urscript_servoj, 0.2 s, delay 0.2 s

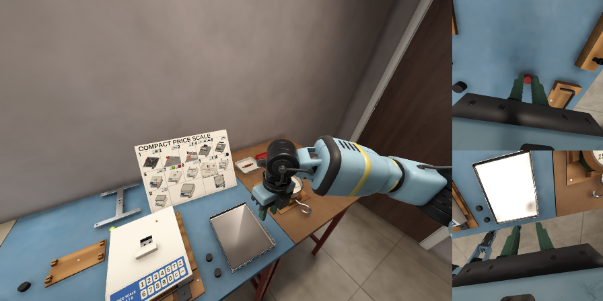R joints 98 33 -88 110 -92 91 -133, 408 -116 185, 1 0 -100, 51 -86 0, 33. L joints 66 115 -105 126 71 -45 -42, 122 532 20, -1 0 -100, -86 -51 1, 17. Torso joints 506. Base. Camera 117 3 602, 84 3 -55, 3 -100 0
servoj([1.7078, 0.5807, -1.5362, 1.9276, -1.6056, 1.5904, -2.3283]) # right
rq_move(178) # right
servoj([1.1494, 1.9985, -1.8388, 2.1953, 1.2458, -0.7796, -0.7393]) # left
rq_move(216) # left
set_torso([0.506])
set_base([0.000, 0.000, 0.0000])

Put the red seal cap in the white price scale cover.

servoj([1.7083, 0.5791, -1.5362, 1.9247, -1.6053, 1.5908, -2.3296]) # right
rq_move(179) # right
servoj([1.1984, 2.0549, -1.6922, 2.2991, 1.3355, -0.9538, -0.7157]) # left
rq_move(255) # left
set_base([0.000, 0.000, 0.0003])
